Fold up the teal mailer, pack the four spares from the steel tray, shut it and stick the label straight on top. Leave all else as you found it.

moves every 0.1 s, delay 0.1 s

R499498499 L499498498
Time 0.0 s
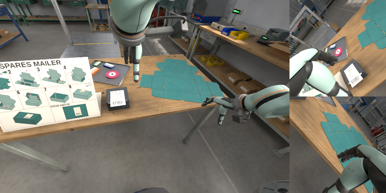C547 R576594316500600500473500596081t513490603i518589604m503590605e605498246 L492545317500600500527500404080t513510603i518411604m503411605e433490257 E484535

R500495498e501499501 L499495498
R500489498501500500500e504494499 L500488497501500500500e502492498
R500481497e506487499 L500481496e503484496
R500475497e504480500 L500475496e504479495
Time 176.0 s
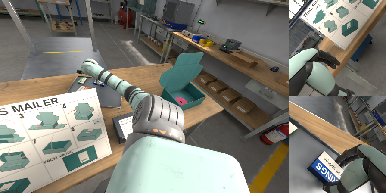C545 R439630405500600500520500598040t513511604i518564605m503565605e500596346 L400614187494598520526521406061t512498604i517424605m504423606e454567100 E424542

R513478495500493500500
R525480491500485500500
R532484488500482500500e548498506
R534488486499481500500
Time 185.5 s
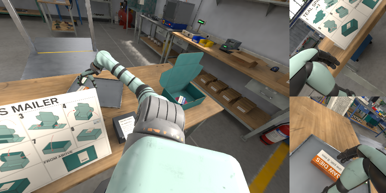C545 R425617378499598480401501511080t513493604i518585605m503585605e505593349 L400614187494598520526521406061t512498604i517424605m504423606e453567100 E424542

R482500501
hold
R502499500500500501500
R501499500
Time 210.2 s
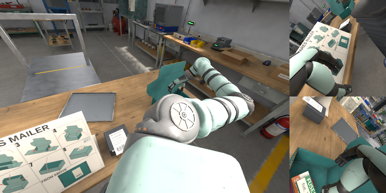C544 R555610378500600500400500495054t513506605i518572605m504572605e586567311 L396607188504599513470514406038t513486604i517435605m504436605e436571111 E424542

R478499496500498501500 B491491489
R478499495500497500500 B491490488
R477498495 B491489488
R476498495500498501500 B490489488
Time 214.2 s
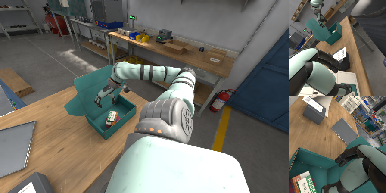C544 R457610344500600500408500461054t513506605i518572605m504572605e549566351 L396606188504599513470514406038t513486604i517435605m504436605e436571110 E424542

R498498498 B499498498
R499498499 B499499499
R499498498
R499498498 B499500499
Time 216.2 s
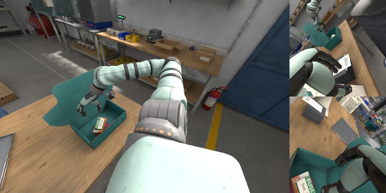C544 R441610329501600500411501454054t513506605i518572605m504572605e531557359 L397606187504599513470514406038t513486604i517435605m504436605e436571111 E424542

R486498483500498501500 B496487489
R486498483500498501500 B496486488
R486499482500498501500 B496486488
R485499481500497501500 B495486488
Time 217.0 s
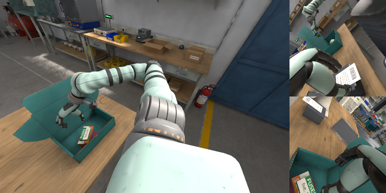C544 R427610313500600500415500447054t513506605i518572605m504572605e510568361 L397606187504599513470514406038t513486604i517435605m504436605e436571111 E424542

R485499478500498500500 B495484487
R485498477500498500500 B495484486
R485498477500497501500 B495484485
R485498477499497501500 B495484486
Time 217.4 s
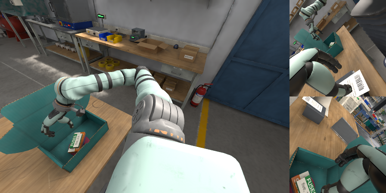C544 R419610303500600500417500444054t513506605i518572605m504572605e498574358 L397606187504599513470514406038t513486604i517435605m504436605e436571111 E424542

R485498476499497500500 B495484486
R485498476500497500500 B495484486
R486498477500497501500 B494484486
R486498476500497501500 B494484486
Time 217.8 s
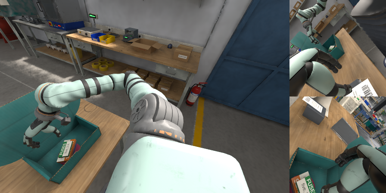C544 R412610293500600500420500440054t513506605i518572605m504572605e485578354 L397606187504599513470514406038t513486604i517435605m504436605e437571111 E424542

R487499476500497500500 B495484486
R488499477500497500500 B495484486
R487498477500498501500 B495485486
R488498477499498501500 B495485486
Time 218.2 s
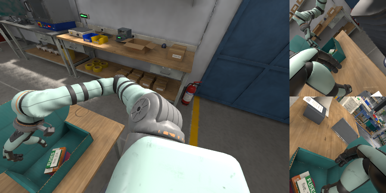C544 R406610282501600500422501437054t513506605i518572605m504572605e474581347 L397606187504599513470514406038t513486604i517435605m504436605e437571111 E424542

R489499477499497500500 B495485487
R489498479500497501500 B496486488
R490498479500498501500 B496486488
R490499479500498500500 B496486488
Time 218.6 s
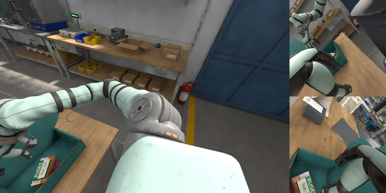C544 R400610272500600500425500434054t513506605i518572605m504572605e465582341 L397606187504599513470514406038t513486604i517435605m504436605e437571111 E424542

R491499480500498500500 B496487488
R491498481500498501500 B496488489
R492498482500498501500e487505484 B496488490
R493498483500498501500 B496489490
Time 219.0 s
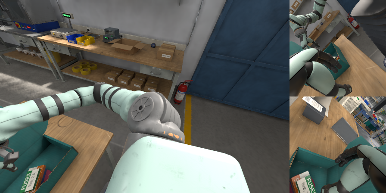C544 R395610263500600500427500431054t513506605i518572605m504572605e458583334 L397606187504599513470514406038t513486604i517435605m504436605e437571111 E424542

R494498484500498501500 B496490490
R494498484499498500500 B497490491
R494498485499498500500 B497490492
R495499487 B497491493
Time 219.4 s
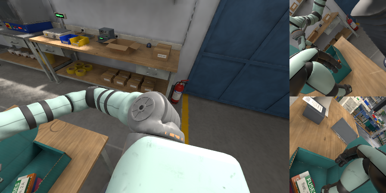C544 R392610256500600500429500429054t513506605i518572605m504572605e453583328 L397606188504599513470514406038t513486604i517435605m504436605e437571111 E424542

R496499488500499501500 B498492493
R497498489 B498493494
R497498491500499500500 B498494495
R498498492500499500500 B498495495
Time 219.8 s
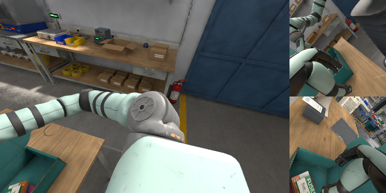C544 R389610251500600500431500428054t513506605i518572605m504572605e450582323 L397606187504599513470514406038t513486604i517435605m504436605e437571110 E424542

R498498493 B499495495
R499499495500499501500 B499496496
R499499496 B499497498
R500499497 B499498499
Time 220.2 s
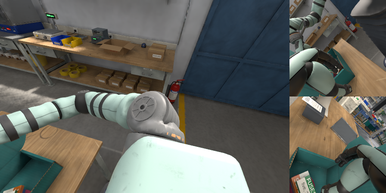C544 R388610248500600500432500427054t513506605i518572605m504572605e448582321 L397606187504599513470514406038t513486604i517435605m504436605e437571110 E424542

R501498498
hold
R501499500
hold
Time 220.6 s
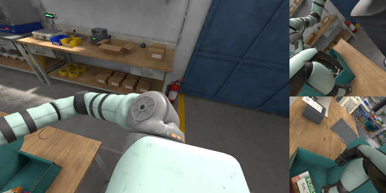C544 R388610247499600500432500427054t513506605i518572605m504572605e448582320 L397606188504599513470514406038t513486604i517435605m504436605e437571110 E424542

hold
hold
E508501
E529502
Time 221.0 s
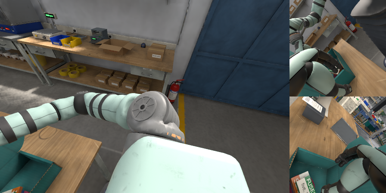C544 R388610248499600500431500427054t513506605i518572605m504572605e448582321 L397606188504599513469514406038t513486604i517435605m504436605e436571110 E424542

E559505
E591507
E619509
E639511
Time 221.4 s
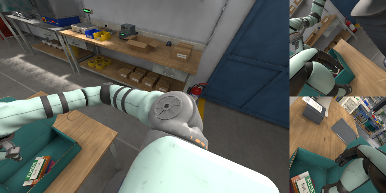C547 R401608283500600500411500455054t513506605i518572605m504572605e483581332 L390605224509599511439514422038t513486604i517435605m504436605e401570138 E444544

E649512
E649512
E639511
E619509
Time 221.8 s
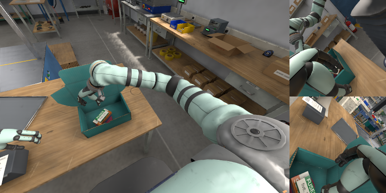C552 R455607331500600500402500518054t513506605i518572605m504572605e549579320 L410603291514599504404514474038t513486604i517435605m504436605e366568215 E481547

E590507
E556504
hold
hold
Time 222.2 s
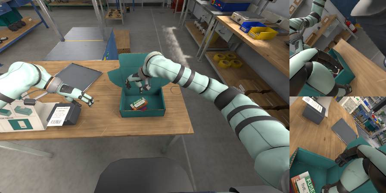C554 R489606339500600500412500547054t513506605i518572605m504572605e575578300 L434603315514599499401514505038t513486604i517435605m504436605e369567257 E499548

hold
hold
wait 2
R512493499503493501500i500498500m500498500 L503497509502504499500
R523487500505486502500t500504500i500494500m500495500 L505495519505508499500
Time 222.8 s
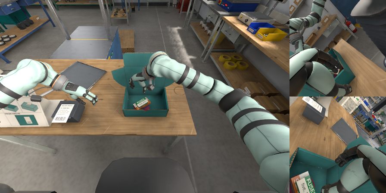C554 R491605339500600501412499547054t513506605i518572605m504572605e578578299 L435602316514599499401514507038t513486604i517435605m504436605e370568260 E500548

R527487503505484502500 L507494522506509499500
R528488505505483502500t500504500i500495500m500495500 L508494522505509499500
R528490505505483502500t500503500i500497500m500496500 L508494522505509499500
R527490506505484502500t500504500 L508493521506509498500
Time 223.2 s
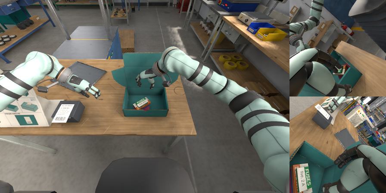C554 R502600341495599509403493523044t513510605i518566605m504567605e587577295 L437601327517598504404516522038t513486604i517435605m504436605e376571270 E500548

R527490507505484502500t500504500 L508493521506508498500
R528491507506484501500i500497500m500498500 L509493521506508499500
R528492507506484501500i500499500m499500500 L510493521506509499500
R528492508505484502500 L510493521506509499500
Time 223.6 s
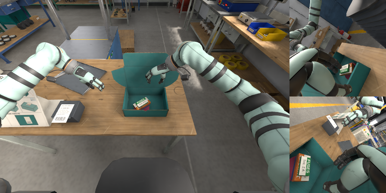C554 R514597345490598516401490498037t513514605i518563605m504564605e593576293 L441598337521597510408516536038t513486604i517435605m504436605e384571280 E500548

R527492509505483502500i500501500m500501500 L509493520506509499500
R527492509505483502500 L509493520506509499500
R527493509505484501500 L510493520506508499500
R526493510506484501500 L510493520506508499500
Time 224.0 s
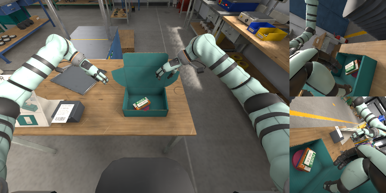C554 R526594349481596520405488471038t513514605i518564605m504565605e595574293 L445596347525596515415514550038t513486604i517435605m504436605e392570289 E500548

R526493511506484502500 L510493521506509498500
R526494512505484501500 L510493521506509498500
R525494514505484501500 L511493520506508499500
R522495516506484501500 L511493519506508499500
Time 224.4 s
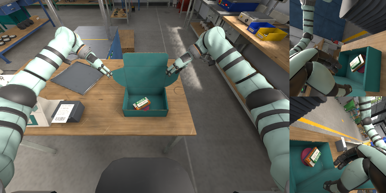C554 R537591355473594522416489448038t513514605i518564605m504565605e592569295 L450593357530594519423512563038t513486604i517435605m504436605e404566298 E500548

R516498520506484501500 L512494518506509499500
R510501521505486501500 L513495516506508499500
R503501512503492500500 L509496509504504500500
R500499502502497499500
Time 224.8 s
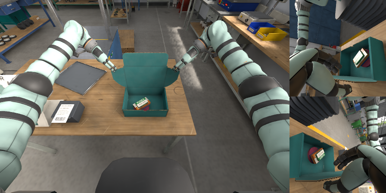C554 R543592364465591522430490429038t513514605i518564605m504565605e582562301 L455592365535591522432509573038t513486604i517435605m504436605e415561303 E500548

L500498497501500500500
hold
hold
hold
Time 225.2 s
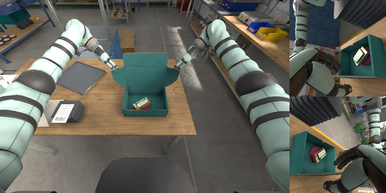C554 R543591364465591523431492428038t513514605i518564605m504565605e582562302 L456591365535591523432508573038t513486604i517435605m504436605e415561304 E500548

hold
L500498497
hold
R500498498
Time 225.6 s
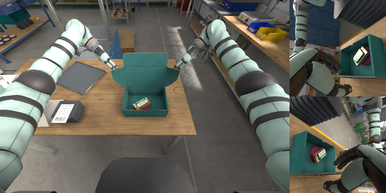C554 R543592364465591523431492428038t513514605i518564605m504565605e582562301 L456591365534591523432508573038t513486604i517435605m504436605e414561303 E500548

hold
hold
R497505497 L502506498
R495512495 L504513498
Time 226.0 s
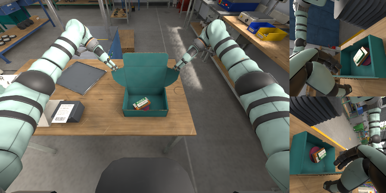C554 R543592364465591523431492428038t513514605i518564605m504565605e582563302 L456592365535591523432508573038t513486604i517435605m504436605e415562303 E500548

R495515495500501499500 L505516498
R495516497 L506515498500501500500
R494515498 L505515498
R494514497499501500500 L504514497499499500500
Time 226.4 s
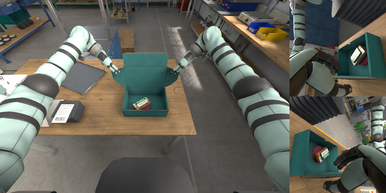C554 R541599363466591523430492429038t513514605i518564605m504565605e581568301 L458599365535591522433508573038t513486604i517435605m504436605e417566303 E500548

R497508496494506501500 L503508496494494499500
R499501495489511502500 L501501495490490499500
R500499494488513502500 L500499494488488498500
R500499493488514503500 L500499493487486498500e499508497
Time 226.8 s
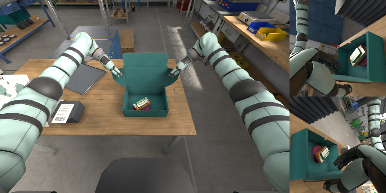C554 R540603362467593516423483439038t513514605i518564605m504565605e582570300 L459603363534593515425516565038t513486604i517435605m504436605e416568302 E500548

R500499492490515503500 L500499492490485498500
R499498492494516503500 L501499491494484498500
R498498490498517502500 L502498490498483497500
R498499489500518502500t501500499 L502498490500482497500
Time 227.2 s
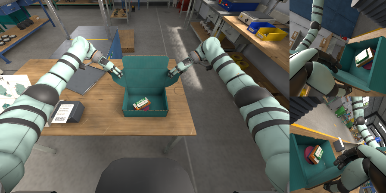C554 R539603359467593513412474461038t512514605i518564605m504565605e591576293 L459603360533594511413526542038t513486604i517435605m504436605e408576296 E500548

R498500489501518503500 L502499489501481497500
R497499490501519503500 L502499490501481498500m499500500
R496499492500519502500t502502500 L503499492500481498500t502498501
R496499493500518502500 L504499493500482497500
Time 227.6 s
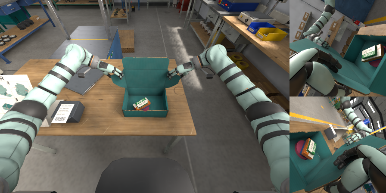C554 R538603356470593523405472488040t511512604i518564605m504565605e600583284 L460603357531593522405528516040t511488604i517435605m504435605e398583287 E500548

R495499494499518502500t503503500 L504499493499482497500
R495499494499519502500t503504500m499500500 L505499494498481498500t503496500
R494499494499519503500 L506499495499481498500t504496500
R494499495499519503500t503505500 L506499495499481498500
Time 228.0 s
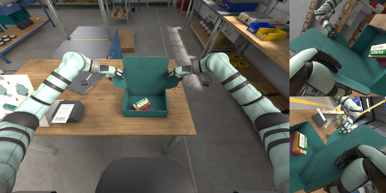C554 R536604354475592530406469516040t511512604i518564605m504565605e605586277 L462604355526592528406531488039t511487605i517435605m503435605e393587280 E500548

R494498496498519502500 L506498495499481498500
R493498496498518501500t504505500 L507498496499482498500t504496499m499500499
R492499497499518501500e498507497 L507499497498482499500
R492499497499519501500e494511498 L507499497498481499500
